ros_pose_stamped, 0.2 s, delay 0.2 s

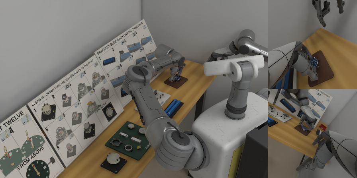R 508 -448 72, -4 13 -99, 94 33 1, 49, tips 11 6 134, 16 96 136, 7 47 80, -11 44 71. L 645 -302 16, 1 -3 -100, -31 95 -3, 20, tips 16 -25 121, 18 -75 122, 7 -48 69, -11 -46 61. Base. Camera -513 848 1120, 65 -49 -59, -60 -80 0
right_pose: {position: {x: 0.5080, y: -0.4484, z: 0.0720}, orientation: {x: -0.578, y: -0.813, z: -0.042, w: 0.054}}
right_gripper: {position: 0.0492}
right_thumb: {thumb_x: 0.0113, thumb_y: 0.0061, thumb_z: 0.1341}
right_index: {index_x: 0.0160, index_y: 0.0961, index_z: 0.1356}
right_middle: {middle_x: 0.0067, middle_y: 0.0470, middle_z: 0.0801}
right_ring: {ring_x: -0.0106, ring_y: 0.0435, ring_z: 0.0713}
left_pose: {position: {x: 0.6455, y: -0.3018, z: 0.0164}, orientation: {x: -0.157, y: 0.988, z: -0.014, w: 0.003}}
left_gripper: {position: 0.0203}
left_thumb: {thumb_x: 0.0156, thumb_y: -0.0250, thumb_z: 0.1210}
left_index: {index_x: 0.0175, index_y: -0.0749, index_z: 0.1222}
left_middle: {middle_x: 0.0069, middle_y: -0.0482, middle_z: 0.0694}
left_ring: {ring_x: -0.0107, ring_y: -0.0464, ring_z: 0.0614}
base: {forward: 0.0000, left: 0.0000, turn_left: 0.000}

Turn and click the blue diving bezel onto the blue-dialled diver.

right_pose: {position: {x: 0.5089, y: -0.4488, z: 0.0716}, orientation: {x: -0.578, y: -0.813, z: -0.042, w: 0.055}}
right_gripper: {position: 0.0494}
right_thumb: {thumb_x: 0.0114, thumb_y: 0.0060, thumb_z: 0.1341}
right_index: {index_x: 0.0159, index_y: 0.0962, index_z: 0.1358}
right_middle: {middle_x: 0.0067, middle_y: 0.0470, middle_z: 0.0802}
right_ring: {ring_x: -0.0107, ring_y: 0.0437, ring_z: 0.0706}
left_pose: {position: {x: 0.6447, y: -0.3007, z: 0.0080}, orientation: {x: -0.156, y: 0.988, z: -0.010, w: 0.000}}
left_gripper: {position: 0.0054}
left_thumb: {thumb_x: 0.0161, thumb_y: -0.0317, thumb_z: 0.1210}
left_index: {index_x: 0.0175, index_y: -0.0699, index_z: 0.1223}
left_middle: {middle_x: 0.0069, middle_y: -0.0475, middle_z: 0.0745}
left_ring: {ring_x: -0.0107, ring_y: -0.0442, ring_z: 0.0662}
base: {forward: 0.0001, left: 0.0001, turn_left: 0.000}
